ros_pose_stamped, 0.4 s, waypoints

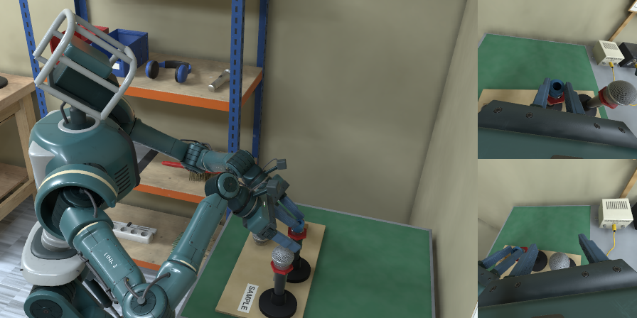R 535 -261 259, 79 -5 -62, -6 -100 0, 80. L 580 -120 190, 69 -45 -57, -55 -84 0, 28. Base. Camera 300 -1162 1016, 10 85 -52, 99 -10 3
right_pose: {position: {x: 0.5348, y: -0.2615, z: 0.2592}, orientation: {x: 0.898, y: -0.029, z: 0.438, w: 0.012}}
right_gripper: {position: 0.0800}
left_pose: {position: {x: 0.5805, y: -0.1203, z: 0.1897}, orientation: {x: 0.849, y: -0.254, z: 0.444, w: 0.130}}
left_gripper: {position: 0.0282}
base: {forward: 0.0000, left: 0.0000, turn_left: 0.000}

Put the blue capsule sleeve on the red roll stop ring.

right_pose: {position: {x: 0.5346, y: -0.2618, z: 0.2592}, orientation: {x: 0.898, y: -0.029, z: 0.438, w: 0.013}}
left_pose: {position: {x: 0.5806, y: -0.1208, z: 0.1822}, orientation: {x: 0.849, y: -0.255, z: 0.444, w: 0.130}}
left_gripper: {position: 0.0190}
base: {forward: -0.0002, left: -0.0001, turn_left: 0.000}
